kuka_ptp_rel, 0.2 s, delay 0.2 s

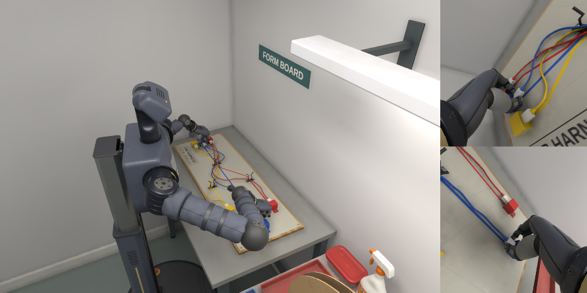R joints 75 34 -108 117 -153 69 -104, 473 -71 29, 6 -14 -99, 92 39 0, 2, tips 22 35 123, 16 60 125, 7 45 63, -10 42 56, -22 42 51. L joints -31 33 50 108 50 -65 -27, 307 607 30, -1 22 -98, -100 -9 -1, 1, tips 24 -36 124, 15 -60 126, 6 -45 63, -10 -43 56, -22 -42 51. Torso joints 733. Base. Camera 141 -1065 1148, 13 81 -57, 98 -18 -4

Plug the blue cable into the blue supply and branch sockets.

R: PTP_REL {A1 0.00, A2 -0.05, A3 0.01, A4 -0.03, A5 0.02, A6 0.02, A7 -0.01}
R: GRIP(0.0)
L: PTP_REL {A1 0.02, A2 0.02, A3 -0.01, A4 -0.07, A5 0.02, A6 0.02, A7 -0.03}
L: GRIP(0.0)
L: SET_thumb({thumb_x -1.6, thumb_y 0.1, thumb_z 0.1})
